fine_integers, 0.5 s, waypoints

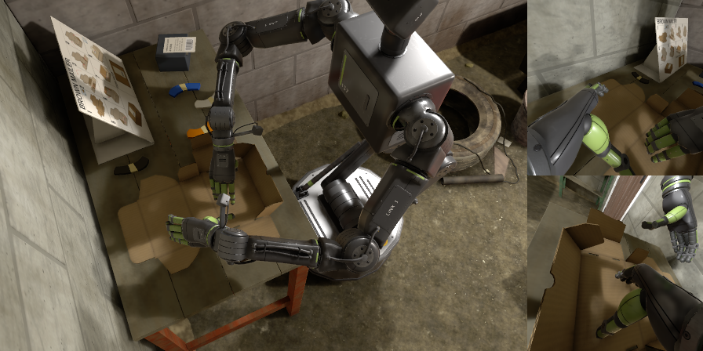R 468 -28 830, -5 5 -100, 50 87 1, 96, tips 15 -12 123, 21 104 125, 4 106 125, -13 107 122, -27 103 103. L 593 72 917, -28 -59 -76, -92 39 3, 96, tips 15 36 106, 21 -129 107, 4 -130 108, -13 -130 104, -31 -125 83. Base. Camera 613 589 1995, -18 -45 -87, -91 41 -2
46764,-2781,82971,-7911,-29732,-481,9600,1505,-1196,12309,2064,10402,12477,376,10627,12549,-1254,10688,12196,-2746,10257,10321,59304,7204,91733,13834,-20747,4735,9600,1539,3595,10633,2083,-12949,10656,415,-13029,10827,-1273,-13041,10412,-3093,-12515,8323,0,0,0

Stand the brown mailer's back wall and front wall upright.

46199,-592,81915,-5028,-30390,-579,9600,1513,-1218,12307,2075,10602,12466,370,10648,12546,-1248,10648,12169,-2774,10459,10263,58575,7363,91646,14654,-16671,5463,9600,1531,3613,10618,2103,-12882,10725,411,-13060,10810,-1266,-13058,10400,-3094,-12538,8333,5,-7,-3
